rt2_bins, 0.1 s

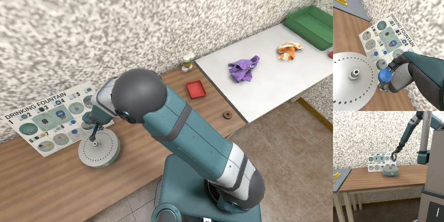R 254 569 193, 0 0 -100, 34 94 1, 37, tips 15 19 124, 20 72 125, 3 70 125. Base. Camera 4 183 923, 46 7 -88, 15 -99 0

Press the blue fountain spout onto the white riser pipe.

0 113 130 127 128 128 135 197 128 128 128 128 128 128 128 128 128 128 128 128
